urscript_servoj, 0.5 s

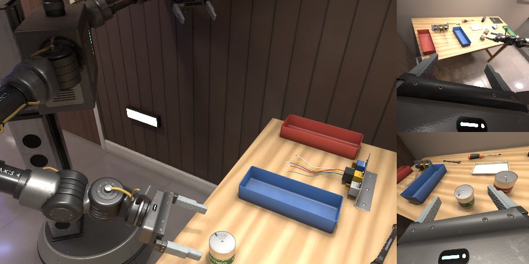R joints 93 122 -120 115 7 -14 -98, 360 -711 899, 89 -32 -34, -34 -94 0, 110. L joints 105 24 -68 105 -53 9 -71, 513 -61 1185, 18 -85 -50, -98 -22 2, 110. Torso joints 634. Camera 259 -1140 1448, 19 81 -55, 97 -23 0
servoj([1.6149, 2.1206, -2.0965, 2.0056, 0.1300, -0.2448, -1.7166]) # right
rq_move(0) # right
servoj([1.8354, 0.4207, -1.1915, 1.8256, -0.9174, 0.1582, -1.2331]) # left
rq_move(0) # left
set_torso([0.634])

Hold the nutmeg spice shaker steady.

servoj([1.7898, 1.8851, -2.4822, 1.8636, 0.3996, -0.4648, -1.6829]) # right
rq_move(65) # right
servoj([1.8363, 0.4219, -1.1903, 1.8274, -0.9178, 0.1587, -1.2318]) # left
